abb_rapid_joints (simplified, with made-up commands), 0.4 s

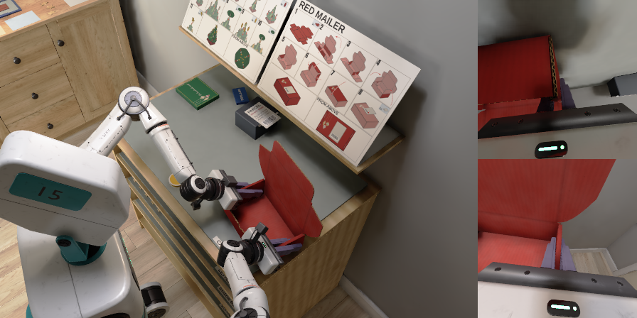R joints 115 23 -129 115 -144 62 -65, 597 -95 38, 83 4 -55, 5 -100 0, 9. L joints 112 30 -122 118 -142 69 -71, 582 127 42, 81 2 -59, -4 100 -1, 14. Torso joints 209. Base. Camera 188 -565 1190, 27 57 -78, 90 -44 -1
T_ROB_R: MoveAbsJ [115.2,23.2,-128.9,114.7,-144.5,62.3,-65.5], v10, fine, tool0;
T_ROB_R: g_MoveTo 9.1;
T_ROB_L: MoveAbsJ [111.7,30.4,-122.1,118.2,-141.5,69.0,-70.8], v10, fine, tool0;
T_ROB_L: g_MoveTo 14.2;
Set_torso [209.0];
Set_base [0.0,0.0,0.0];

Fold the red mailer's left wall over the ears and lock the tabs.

T_ROB_R: MoveAbsJ [115.4,23.7,-129.1,114.8,-144.3,61.6,-66.0], v10, fine, tool0;
T_ROB_R: g_MoveTo 6.5;
T_ROB_L: MoveAbsJ [111.5,29.7,-122.2,117.7,-140.7,69.8,-70.9], v10, fine, tool0;
T_ROB_L: g_MoveTo 6.1;
Set_base [-0.1,0.0,0.0];
